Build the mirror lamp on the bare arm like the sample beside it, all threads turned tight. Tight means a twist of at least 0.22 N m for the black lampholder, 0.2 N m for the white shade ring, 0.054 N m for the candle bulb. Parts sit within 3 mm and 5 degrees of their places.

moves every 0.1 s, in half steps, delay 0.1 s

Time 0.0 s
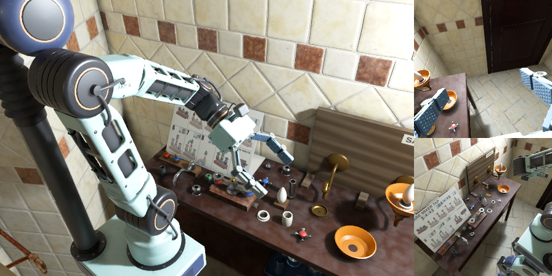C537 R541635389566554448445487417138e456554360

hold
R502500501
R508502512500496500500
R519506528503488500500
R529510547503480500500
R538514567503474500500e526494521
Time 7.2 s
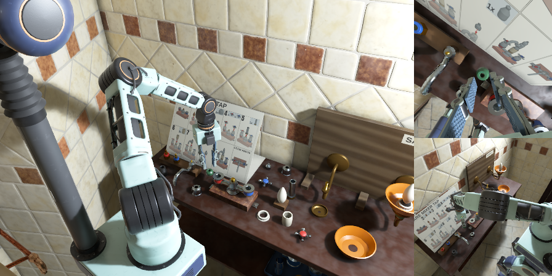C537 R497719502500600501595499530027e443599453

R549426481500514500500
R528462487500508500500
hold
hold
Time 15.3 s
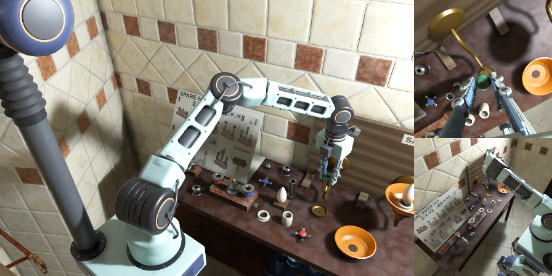C537 R602705461506600506564500423029e512613449

R500512500
R500512500
hold
R500508503
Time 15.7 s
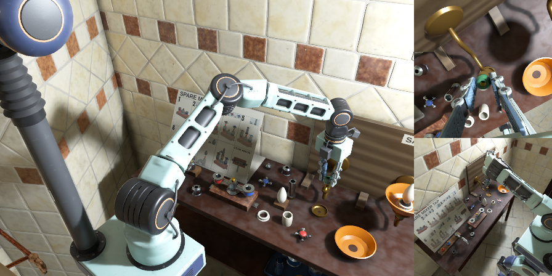C537 R601707460507600505564500423029e513614449

hold
hold
R500512503
R500524503
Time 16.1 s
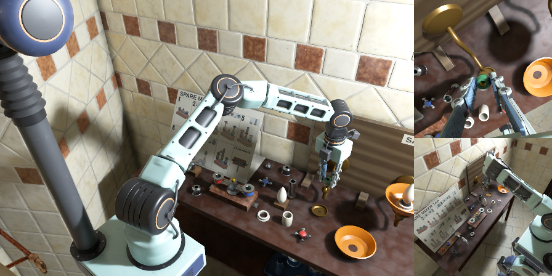C537 R602708460506600505564500423029e513614449

R500530503
R502528504
R502522504
R500514503
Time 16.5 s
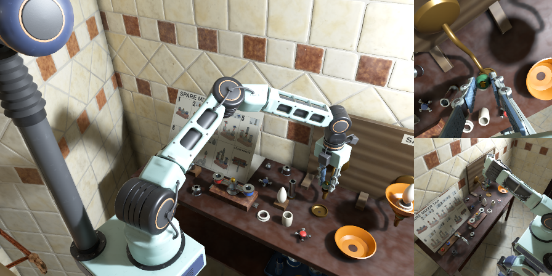C537 R601714460506600505564500423029e514617450

R500506503
hold
hold
R500504503500500500540
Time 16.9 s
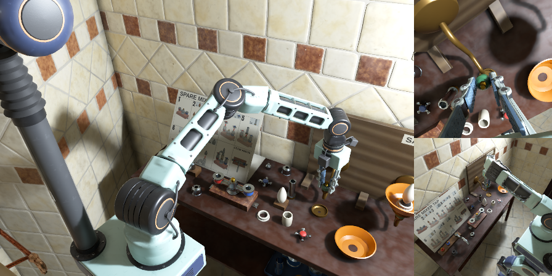C537 R601715460506600505564500423029e514617450

R500504503500500500540
R502502501500500500540
R500498500501500498539
hold
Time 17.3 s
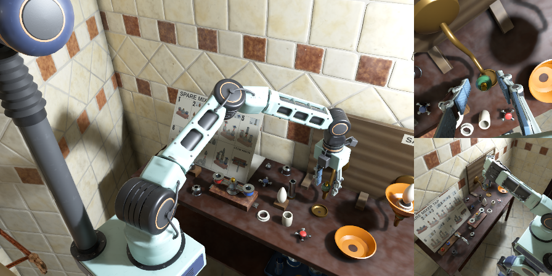C537 R602716460507600506564500423070e514618450

hold
hold
hold
R500488500
R500470500
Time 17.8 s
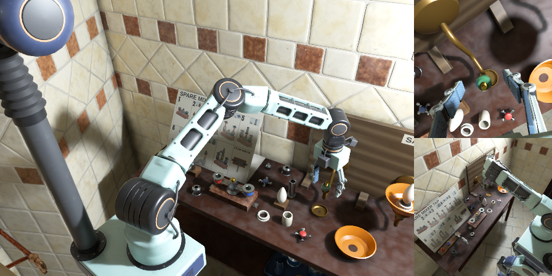C537 R602716460507600506564500423082e514617450

R500460497505498494500
R497460495514494483500
R489476488522492476500
R482498481524492473500
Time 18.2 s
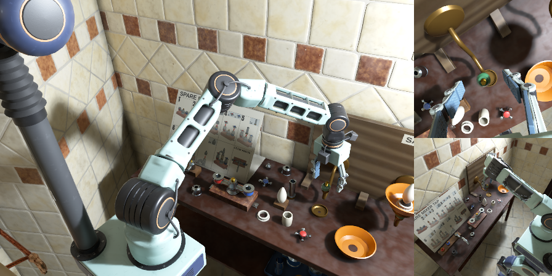C537 R601708460513599511565500424082e509610450

R482518475524492473500e481444479
R484528479524492476500e500460474
R484534479524492476500e516474474
R485532480524492476500e520496485
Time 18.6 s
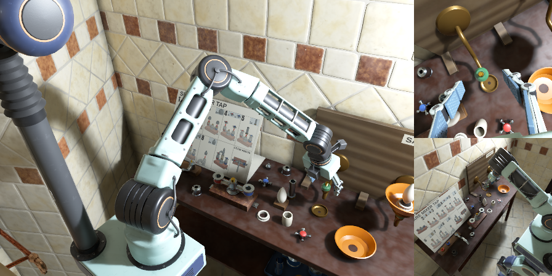C537 R597712455532589533570501429082e506596444

R487532482526492475500e523522500
R487534484526492475500e527544511
R490534484526492475500e536562513
R490532484527492476500e545574508
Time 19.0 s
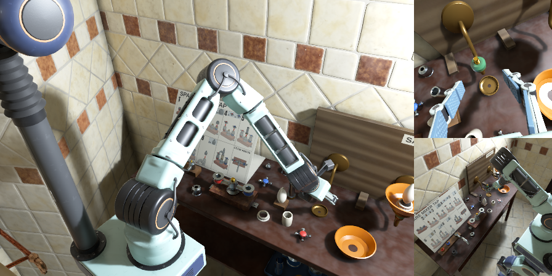C537 R594718451544576548573501432082e510601444

R491528485525492479500
R494520488518494484500
R495512493510498490500
hold
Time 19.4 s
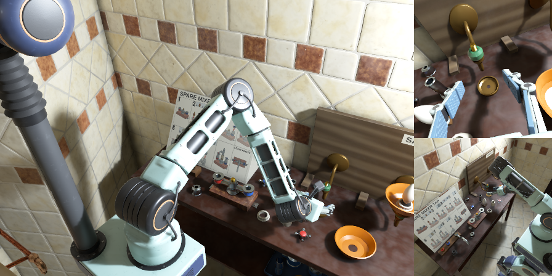C537 R592724447552559562577500436082e519615445

hold
hold
R506514502
R512530507
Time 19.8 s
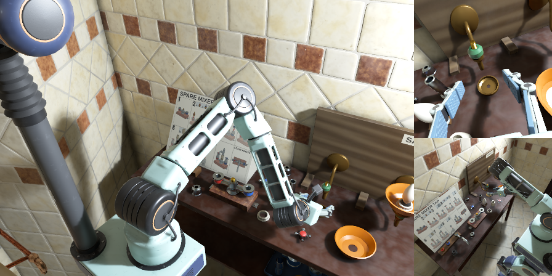C537 R591725447553557563577500436082e520617445

R517542514
R518548519
R513542518
R511534514
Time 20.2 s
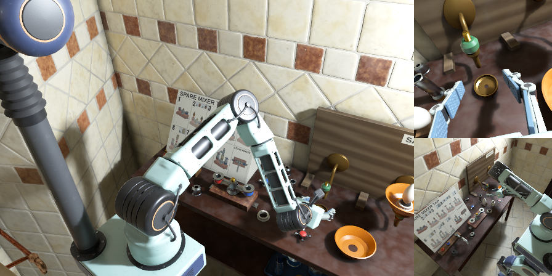C537 R595735450553557563577500436082e523626446

R508526509500500500500
R507518508
R505510504
hold
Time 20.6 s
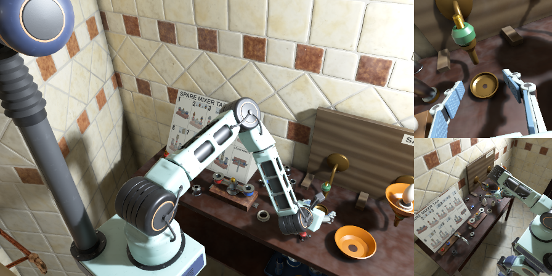C537 R597740453552557563577500436082e524630446

hold
hold
R499500502500500500468
hold
hold
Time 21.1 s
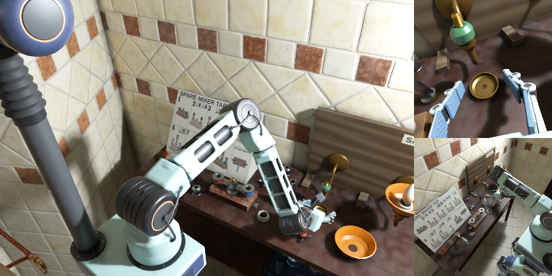C537 R597740453553557563577500436081e523630446

hold
hold
hold
R496492492
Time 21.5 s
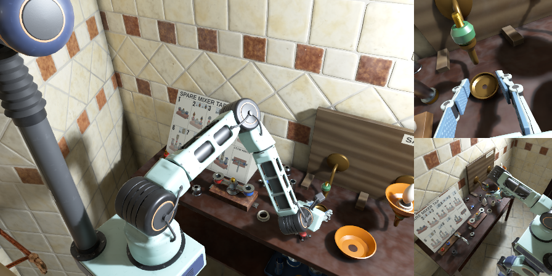C537 R597740453553557563577500436056e523630446

R488476480
R480452468500504500500
R474428459500506500500
R476408460500508500500
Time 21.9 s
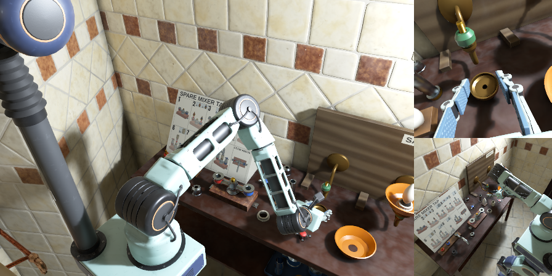C537 R594734448553557562576500435056e522625446

R484398472500508500500
R495394491500508500500
R503392505500508500500
R512392520501508498500
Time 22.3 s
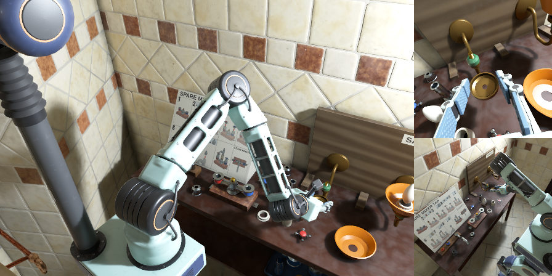C537 R591710443558557558571499430056e511599443

R519396531501510498500
R527402540500510500500
R532410549500508500500
R534432550501508498500
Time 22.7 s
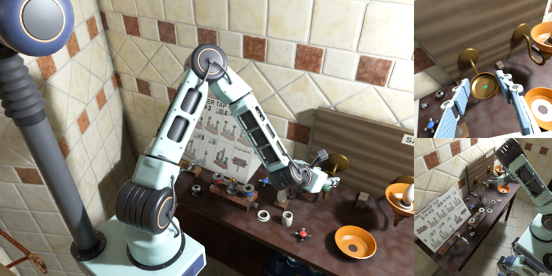C537 R595688450561557555566500425056e497582437

R526468541501506498500
R516492528501504498500
hold
R500500503
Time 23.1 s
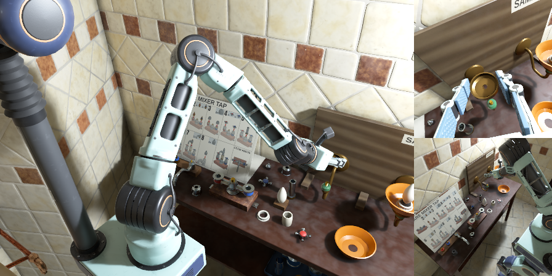C537 R600681458564557552563500423056e494580437

hold
hold
R500518500
R500536500
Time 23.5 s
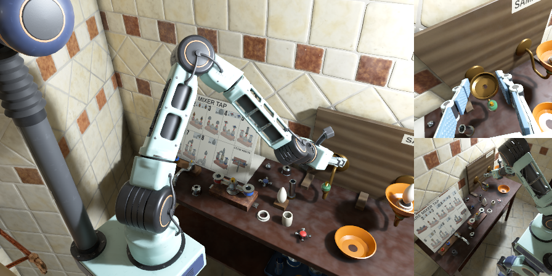C537 R600681458564556552563500423056e494580437

R499548502
R499554502
R499558502
R499556502
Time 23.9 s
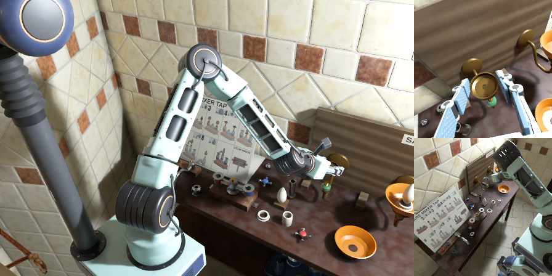C537 R600693458564556552563500423056e498588442

R499550502
R500540500
R500530500
R498524499
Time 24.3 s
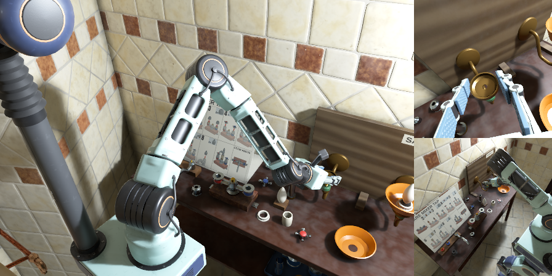C537 R600703458564556552563500423056e502598447

R498518499
R500514500
R500516500
R499520502
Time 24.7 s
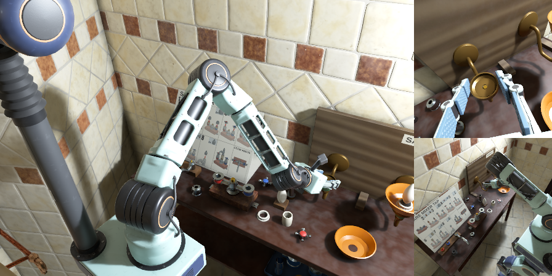C537 R600707458564556552563500422056e504602449

R499518502
R499512502
hold
hold
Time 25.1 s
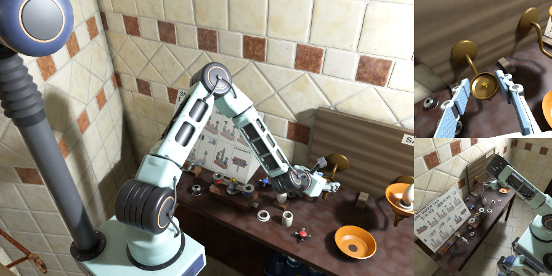C537 R600710458564556552563500423056e504604450

R499506502499500502524
hold
R500502500
hold
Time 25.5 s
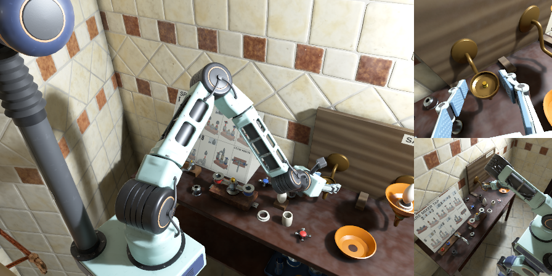C537 R600710459564557552563500423080e504605450

hold
hold
R497490497
R489474491
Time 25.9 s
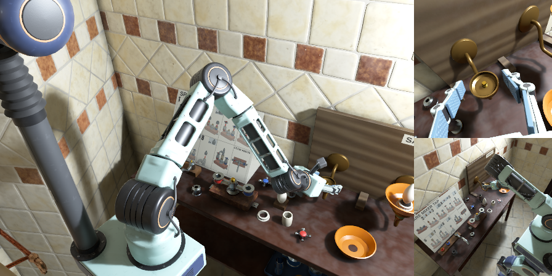C537 R600710458564557552563500423080e504605450

R467464494497494503500
R435464501494486508500
R413472512490480512500
R403486525487478513500
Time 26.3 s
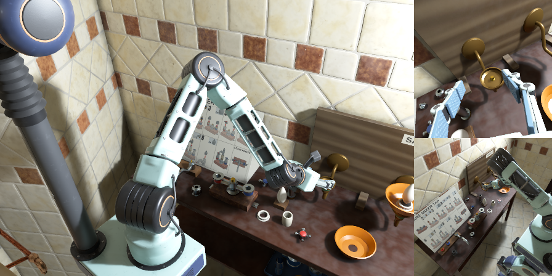C537 R590703458558561554568500427080e499596447

R402498532486478511500
R399506536486478511500
R399508536487478513500
R401508536486476511500
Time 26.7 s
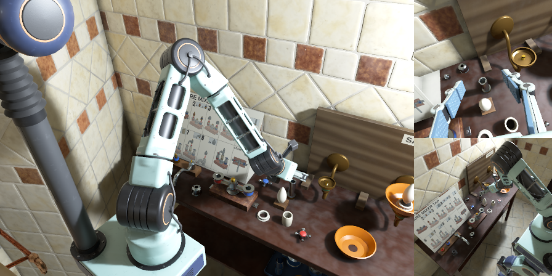C537 R568702465543571556579499439080e487585444

R404508536484476510500
R401510536484478510500
R403510537485478509500
R403512537485478509500
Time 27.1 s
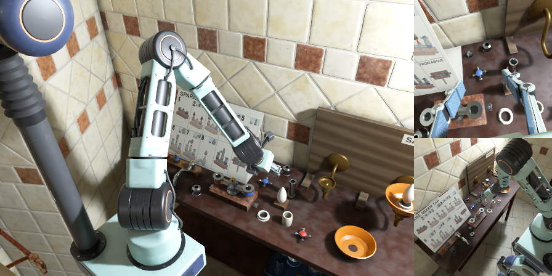C537 R546704473528580553589499454080e477577439

R403512537485478509500
R405512539484478507500
R405512539482478506500
R406514537483478505500
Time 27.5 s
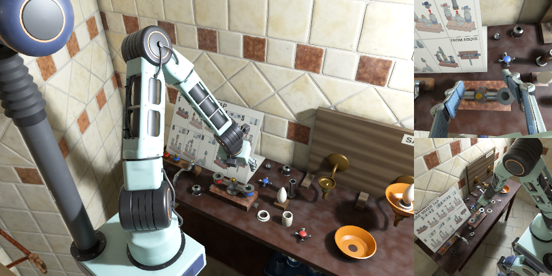C537 R524707481515587546595499470080e469573435

R404514536483478505500
R403514537482478506500
R406514537483478505500e461510510
R406516537482478503500e440520521
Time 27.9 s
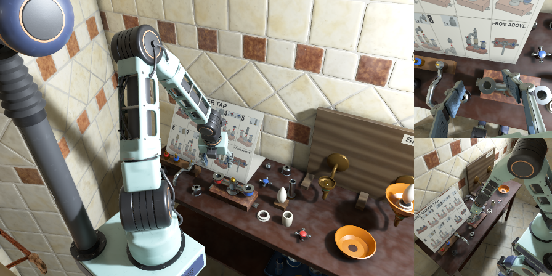C537 R501710490505593535599500488080e461572434

R403516537480476502500e427528523
R404516536482478501500e423534522
R406516537483478499500e421540518
R406516537483478499500e425544517
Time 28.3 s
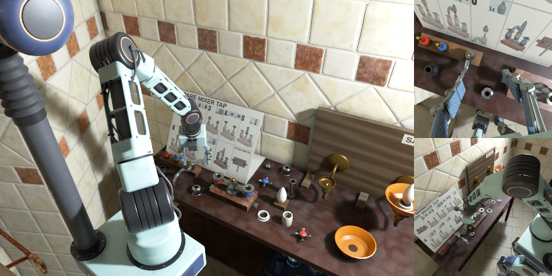C537 R482713498500597524600500503080e448577438

R406516537483478499500e431548516
R407516538484478497500
R407516538484478497500
R407516538484480497500
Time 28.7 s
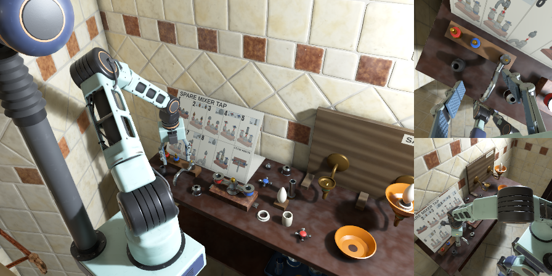C537 R461717506498599510598499521080e432588441

R421514534487482497500
R441510525490486497500
R467506515494492498500
R488502506
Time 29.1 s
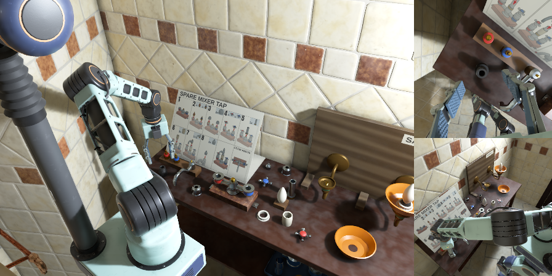C537 R445720513501600500594499533080e423600444

R497500500
hold
hold
R503512500502500501473
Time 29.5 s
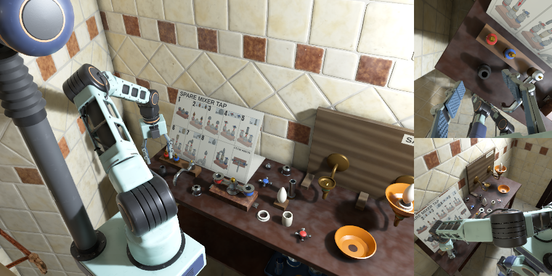C537 R444720513501600500594499533080e423600444

R504526498
R505542497
R503550497
R501544498
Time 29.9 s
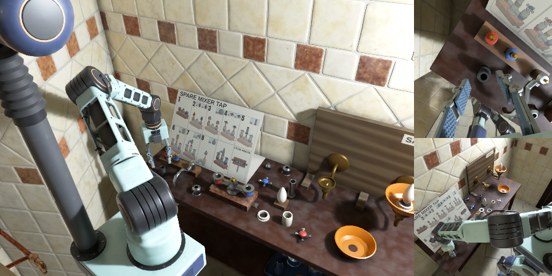C537 R445727512500600500594500533053e423602446

R500534500
R500526500
R500520500
R500510500
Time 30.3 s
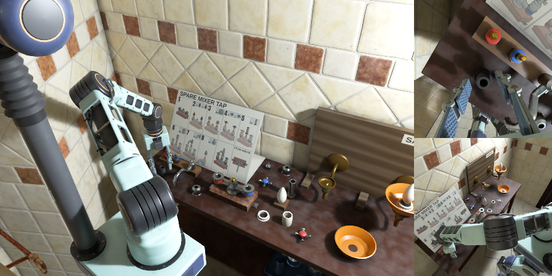C537 R445734512500600500594500533053e423608449

hold
hold
R500500500500500500463
hold
hold
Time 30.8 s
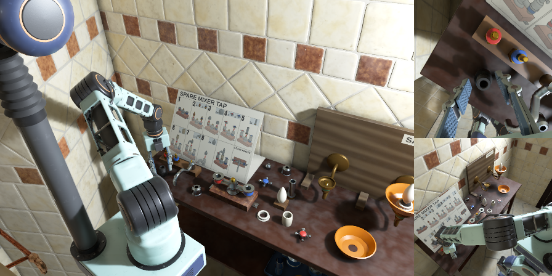C537 R445735513500600500594500533046e423608449

hold
hold
hold
R500496500
